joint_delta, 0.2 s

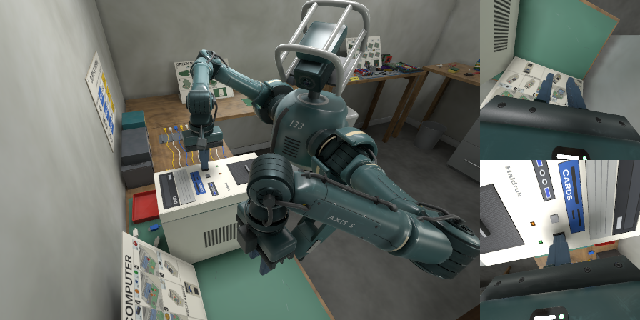R joints 121 10 -102 89 -60 85 -14, 413 19 293, 1 0 -100, 100 -2 1, 0. L joints 127 71 -103 99 106 -110 38, 398 389 327, 0 0 -100, -14 99 0, 27. Torso joints 340. Base. Camera 534 602 759, -30 -74 -60, -93 37 2

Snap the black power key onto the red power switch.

R491497493502497495500500 L499497500495500500498500 T499 B500500500
